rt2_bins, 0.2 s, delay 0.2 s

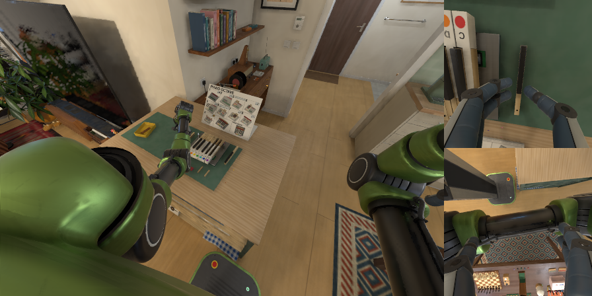R 270 -205 1447, 0 0 -100, 100 0 0, 126, tips 0 -75 146, 12 74 147, -12 74 147. L 617 630 965, 0 -7 -100, -2 100 -7, 19, tips 0 18 145, 12 -18 147, -12 -17 147. Base. Head 30 48. Camera 104 42 1663, 58 33 -75, 50 -87 0

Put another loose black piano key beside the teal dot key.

0 128 128 128 128 128 128 0 128 128 128 128 128 128 128 128 128 128 128 125 128 128 128 218 128 128 128 128 129 128 128 128 128 128 128 128 128 128
